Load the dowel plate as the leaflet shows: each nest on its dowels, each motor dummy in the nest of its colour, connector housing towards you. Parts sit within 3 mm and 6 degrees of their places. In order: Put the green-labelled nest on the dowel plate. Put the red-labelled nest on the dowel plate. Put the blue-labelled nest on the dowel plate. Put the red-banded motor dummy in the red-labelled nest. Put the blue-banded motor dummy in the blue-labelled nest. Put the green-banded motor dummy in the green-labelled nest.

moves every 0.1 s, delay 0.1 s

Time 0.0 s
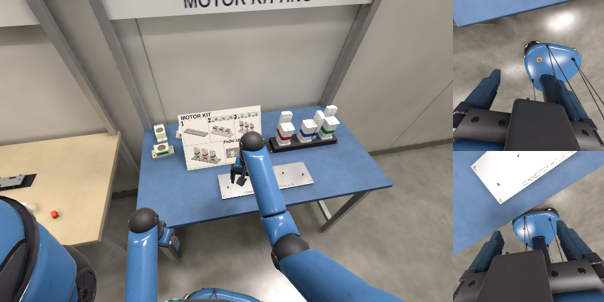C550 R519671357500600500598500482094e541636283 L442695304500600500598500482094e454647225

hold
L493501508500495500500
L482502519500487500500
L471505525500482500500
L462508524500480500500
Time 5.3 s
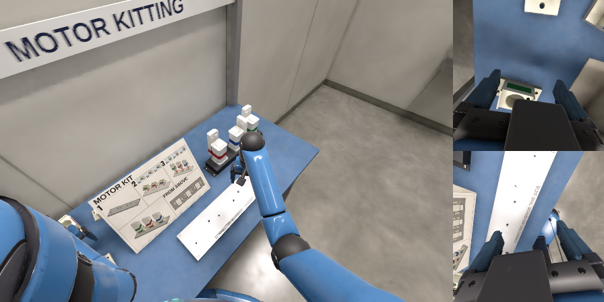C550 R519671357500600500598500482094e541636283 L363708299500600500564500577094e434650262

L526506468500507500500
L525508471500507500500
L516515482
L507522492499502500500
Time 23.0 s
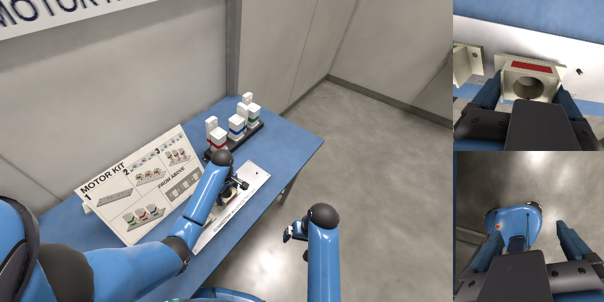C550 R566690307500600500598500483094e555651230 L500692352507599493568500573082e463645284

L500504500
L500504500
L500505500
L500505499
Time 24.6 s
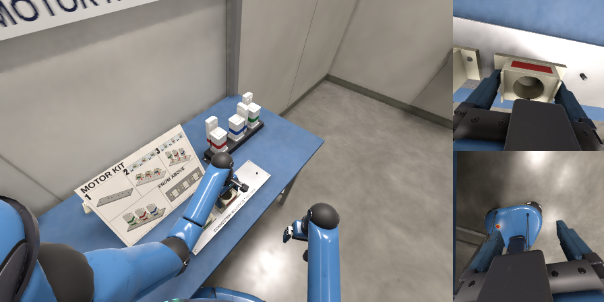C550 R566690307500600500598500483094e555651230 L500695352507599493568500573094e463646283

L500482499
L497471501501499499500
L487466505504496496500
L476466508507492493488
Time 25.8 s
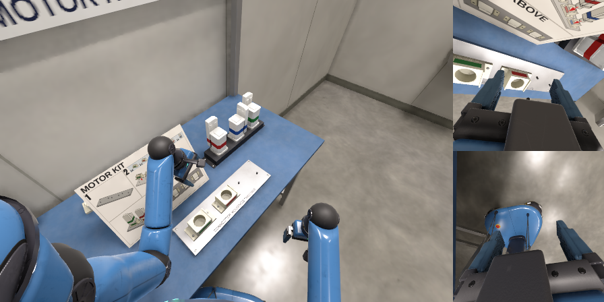C550 R566690307500600500598500483094e555651230 L465658361532590529533461586082e448648278

L458469510507488492500
L459469510507488492500
L459469510507489492500
L459469509506489492500
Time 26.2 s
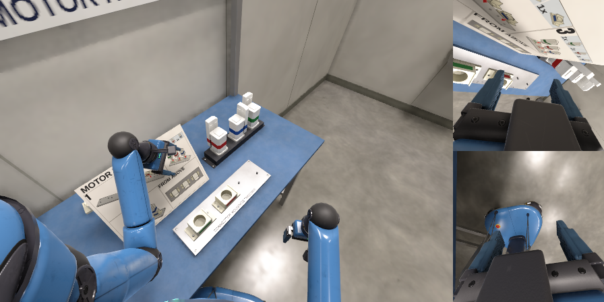C550 R566690307500600500598500483094e555651230 L447644366536582545511449585082e441647281

L458470508506489492500
L457471507505489492500
L456473507504490492500
L454475507503490492500
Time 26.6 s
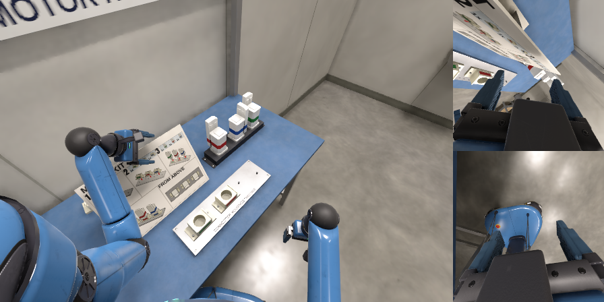C550 R566690307500600500598500483094e555651230 L427631369537573557490442581082e431644286

L452481505501490492500
L451489504499491493500
L451501502498492493500
L451511500496493493500
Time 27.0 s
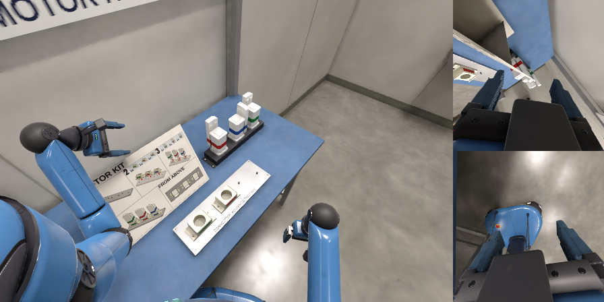C550 R566690307500600500598500483094e555651230 L406624371537568563472443578082e420639289

L454520497495493494500
L458527494494493494500
L462533490493494494500
L466537487493495494500
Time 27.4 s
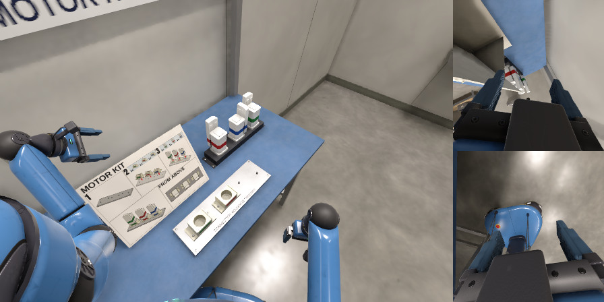C550 R566690307500600500598500483094e555651230 L386634369539569561459454578082e412636287

L471540485493495494500
L474542484492494494500
L477544484491494494500
L480545485490495494500
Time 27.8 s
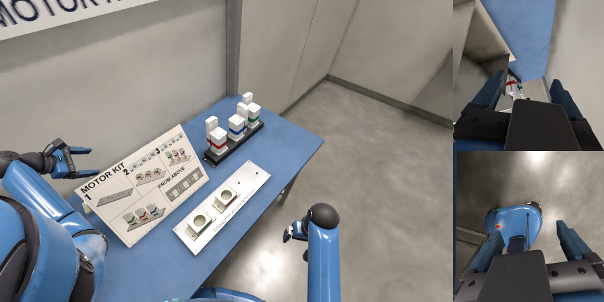C550 R566690307500600500598500483094e555651230 L373653362541572556448468579082e409636284

L482546486489495494500
L484547488488495495500
L487547490488496496500
L489544491488496497500
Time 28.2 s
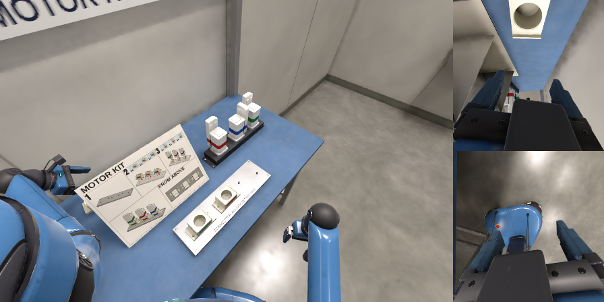C550 R566690307500600500598500483094e555651230 L365674356545576547440487579082e405633285

L492536493489496498500
L495526495492498499500
L498513497496499500500
L499503499
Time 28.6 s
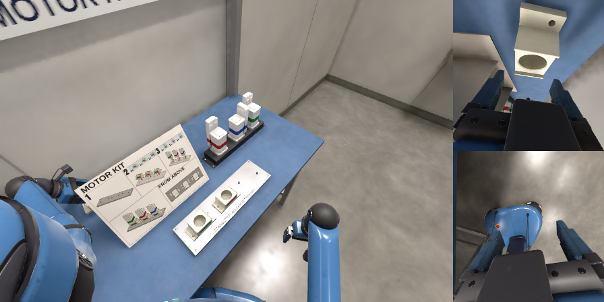C550 R566690307500600500598500483094e555651230 L362688353546580538437500577082e401630287

L500500500
hold
L500502500
L500511501500500501500
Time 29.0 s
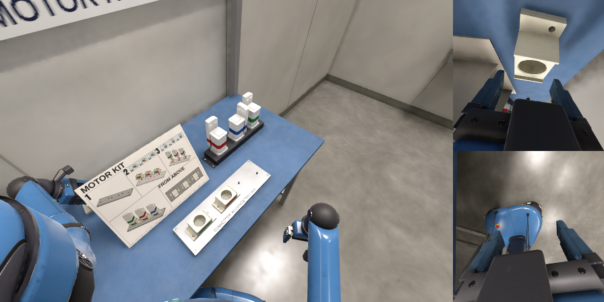C550 R566690307500600500598500483094e555651230 L362689353546581538436500577082e401630287

L499518502
L499519501
L499517500
L500515500
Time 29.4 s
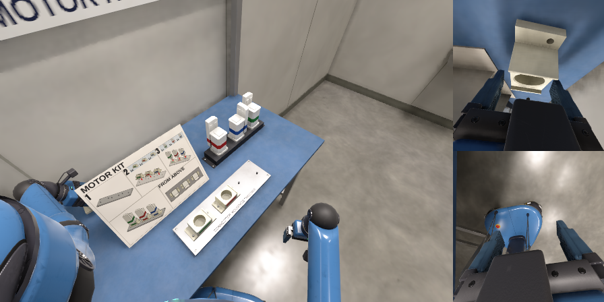C550 R566690307500600500598500483094e555651230 L362696354545581537437500577082e399628289

L500510500499500500460
L500504500499500500460
L500501500500500500460
L501500499500500500460
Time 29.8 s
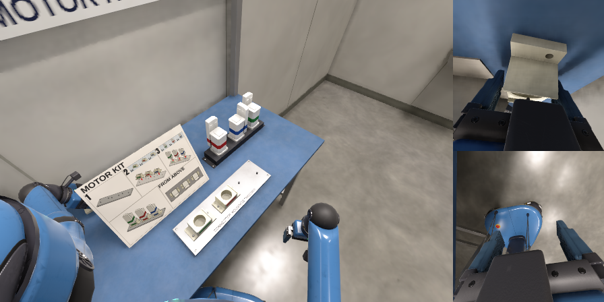C550 R566690307500600500598500483094e555651230 L362700354545581537437500577071e398626290

hold
L500500500
L500496500
L500486501501499500500
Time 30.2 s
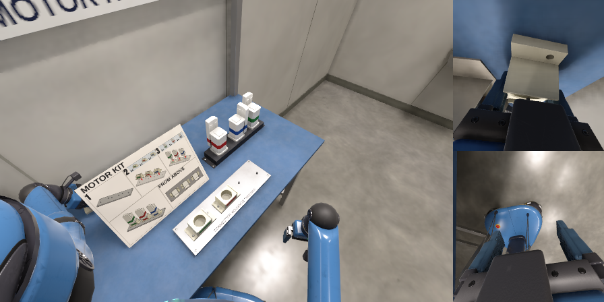C550 R566690307500600500598500483094e555651230 L362700354546581537437500577062e398626289

L501474502503498500500
L505461504506497500500
L510452506508496499500
L513446508510496500500
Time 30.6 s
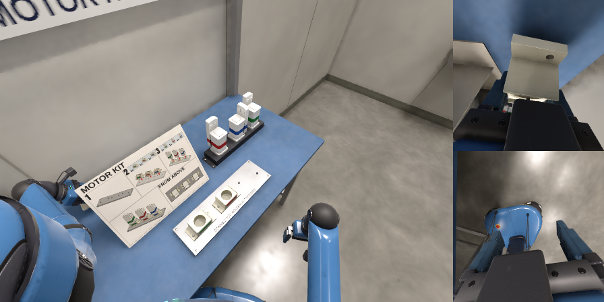C550 R566690307500600500598500483094e555651230 L364684356543578545433494574062e405634284

L514444510510496500500
L517445512508496501500
L519447515506496502500
L523449518505496502500
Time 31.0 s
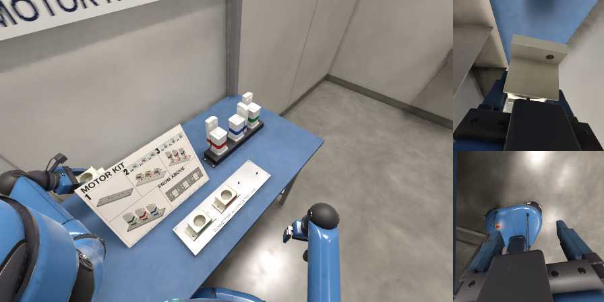C550 R566690307500600500598500483094e555651230 L370662360538573556429484569062e412638282

L527452519504497503500
L531455519503498503500
L534458518502498503500
L537461517502498503500
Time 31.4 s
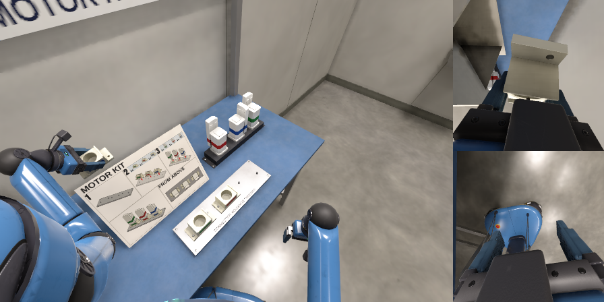C550 R566690307500600500598500483094e555651230 L383641368532572562427478564062e416639286

L541465515501499503500
L546470512500499503500
L550475510499499502500
L553483507
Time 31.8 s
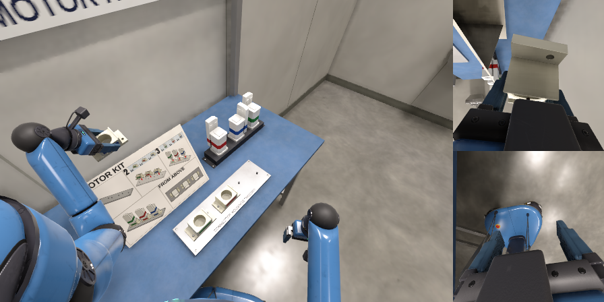C550 R566690307500600500598500483094e555651230 L405626375526574562426474562062e423638292

L555491505499500500500
L556500504498500500500
L556507503497500499500
L555513502497501498500
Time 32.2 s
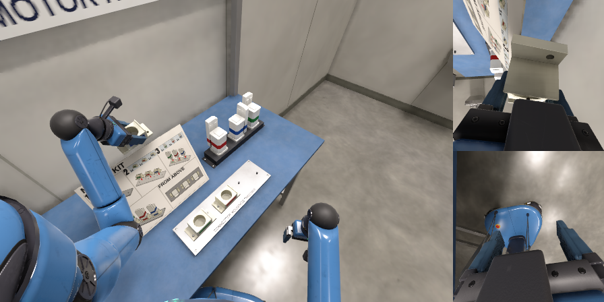C550 R566690307500600500598500483094e555651230 L430625378526576560426476562062e434641293

L554518502497501498500
L552523503496501497500
L550526504496501497500
L549528504497501497500
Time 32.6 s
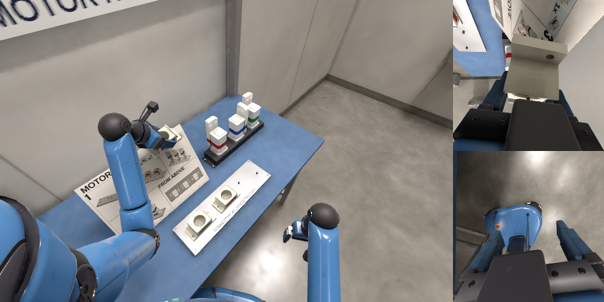C550 R566690307500600500598500483094e555651230 L450634379529578556426481564062e444644289

L549529504498501497500
L548531504497501497500
L547531504497500497500
L547531504497500498500
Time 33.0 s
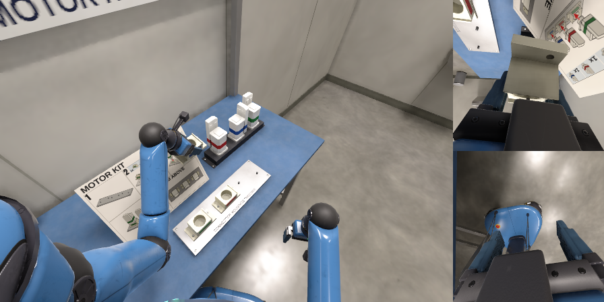C550 R566690307500600500598500483094e555651230 L472648382533579552426488566062e452646284

L547531504498501498500
L547532504498501497500
L547532504498500497500
L546532503498500498500
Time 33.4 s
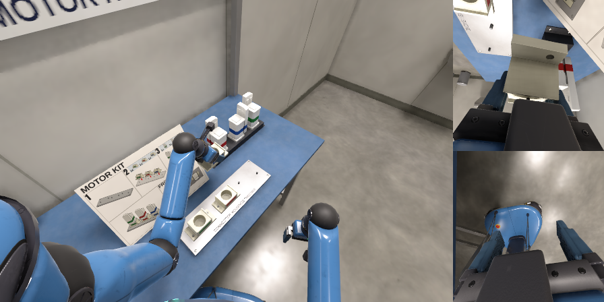C550 R566690307500600500598500483094e555651230 L494662384536580548426493567062e457646283

L545533502498500498500
L544534501497500498500
L541534500
L536532498499501499500
